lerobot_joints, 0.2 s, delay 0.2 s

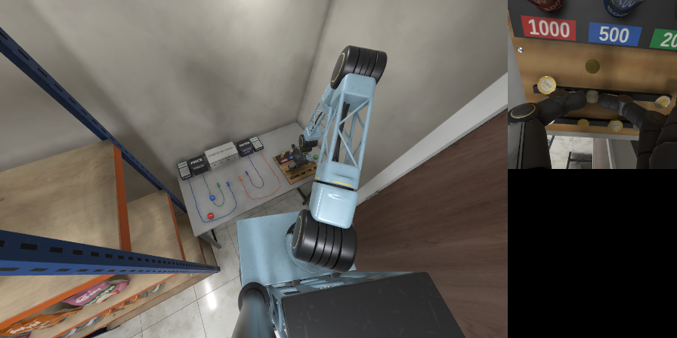R joints 24 59 4 112 -23 10 71, 588 -197 823, 0 0 -100, 34 -94 0, 15, tips 0 -20 158, 30 125 157, 0 18 160, -30 125 157. Torso joints 691. Base. Camera 8 193 1827, 52 -7 -85, -14 -99 0
{"j1.pos": 24.3, "j2.pos": 59.5, "j3.pos": 4.4, "j4.pos": 111.8, "j5.pos": -22.8, "j6.pos": 9.7, "j7.pos": 70.6, "grip.pos": 10, "thumb_x.pos": 0.0, "thumb_y.pos": -20.2, "thumb_z.pos": 158.1, "index_x.pos": 30.3, "index_y.pos": 125.0, "index_z.pos": 156.6, "middle_x.pos": 0.0, "middle_y.pos": 17.7, "middle_z.pos": 160.3, "ring_x.pos": -30.3, "ring_y.pos": 124.5, "ring_z.pos": 157.1, "t1.pos": 691.1, "forward.pos": 0.0, "left.pos": 0.0, "turn_left.pos": 0.0}

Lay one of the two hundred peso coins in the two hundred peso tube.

{"j1.pos": 24.6, "j2.pos": 58.5, "j3.pos": 4.8, "j4.pos": 112.1, "j5.pos": -22.6, "j6.pos": 10.4, "j7.pos": 70.3, "grip.pos": 0, "thumb_x.pos": 0.0, "thumb_y.pos": -18.4, "thumb_z.pos": 156.9, "index_x.pos": 30.3, "index_y.pos": 113.7, "index_z.pos": 166.1, "middle_x.pos": 0.0, "middle_y.pos": 14.3, "middle_z.pos": 158.3, "ring_x.pos": -30.3, "ring_y.pos": 114.3, "ring_z.pos": 166.0, "t1.pos": 691.1, "forward.pos": 0.1, "left.pos": 0.0, "turn_left.pos": 0.0}
